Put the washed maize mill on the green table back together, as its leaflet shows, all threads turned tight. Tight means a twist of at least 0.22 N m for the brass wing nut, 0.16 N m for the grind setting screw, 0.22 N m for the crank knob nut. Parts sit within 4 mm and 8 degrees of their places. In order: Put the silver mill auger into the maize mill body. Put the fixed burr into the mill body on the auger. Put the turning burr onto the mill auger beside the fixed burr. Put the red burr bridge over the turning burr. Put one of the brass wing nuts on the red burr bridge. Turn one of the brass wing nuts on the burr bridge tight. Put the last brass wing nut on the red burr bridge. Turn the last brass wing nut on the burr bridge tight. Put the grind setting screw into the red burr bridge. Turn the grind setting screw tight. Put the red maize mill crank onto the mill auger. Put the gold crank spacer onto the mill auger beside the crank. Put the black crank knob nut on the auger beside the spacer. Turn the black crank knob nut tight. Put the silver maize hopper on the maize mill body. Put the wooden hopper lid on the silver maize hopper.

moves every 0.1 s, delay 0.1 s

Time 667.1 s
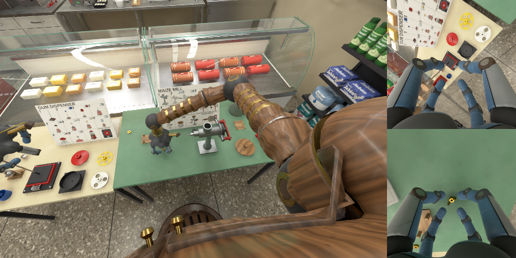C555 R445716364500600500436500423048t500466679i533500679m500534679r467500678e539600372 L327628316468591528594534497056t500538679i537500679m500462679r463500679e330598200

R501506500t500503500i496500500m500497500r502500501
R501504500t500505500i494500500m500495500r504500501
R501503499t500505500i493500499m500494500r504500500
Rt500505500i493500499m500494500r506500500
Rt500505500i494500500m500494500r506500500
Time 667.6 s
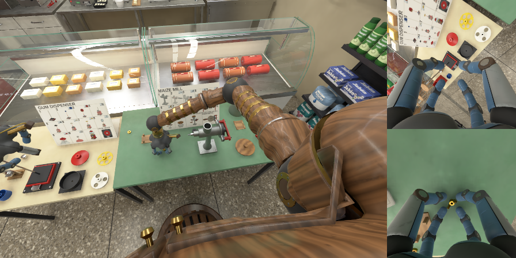C555 R444719364500600500436500423038t500471679i527500679m500529679r470500679e538603371 L327628316468591528594534497056t500538679i537500679m500462679r463500679e330598200

Rt500505500i495500500m500494500r506500500
Rt500506500i494500500m500494500r506500500
Rt500505499i499500499m500494499r501500499
Rt500506500m500494500r501500499
Rt500505500m500494500
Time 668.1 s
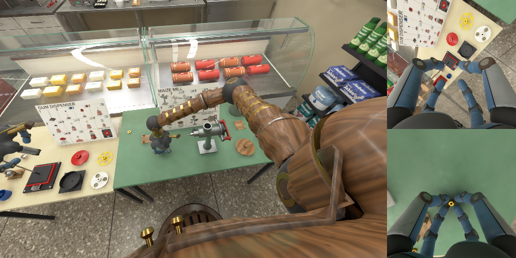C555 R444719364500600500436500423021t500480679i523500680m500520679r475500680e538603371 L327628316468591528594534497056t500538679i537500679m500462679r463500679e330599200

Rt500505500m500495499
Rt500505500m500494500
Rt500501499m500498499r502500499
Rt500504497i493500497m500493496r508500496
Rt500507495i487500494m500488492r513500493
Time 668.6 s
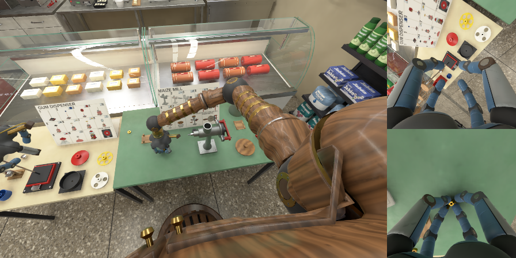C555 R444719364500600500436500423012t500484679i524500679m500516680r475500679e538603371 L327628316468591528594534497056t500538679i537500679m500462679r463500679e330599200

Rt500510494i484500492m500485491r516500492
hold
Rt500509495i486500493
R501494499e498496501
R502486499e501491503
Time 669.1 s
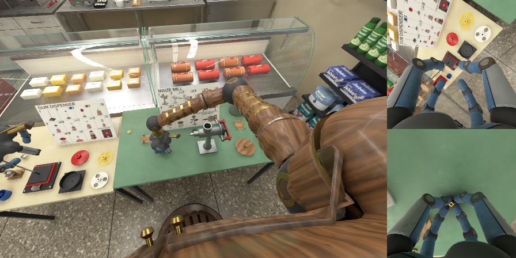C555 R444719364500600500436500423009t500486678i522501678m500515678r477500678e538603371 L327628316468591528594534497056t500538679i537500679m500462679r463500679e330599200

R503475500500500502500e508485506
R506465501501501504500
R511456502502501506500
R516451503502501508500
R520451504503501510500e546475504
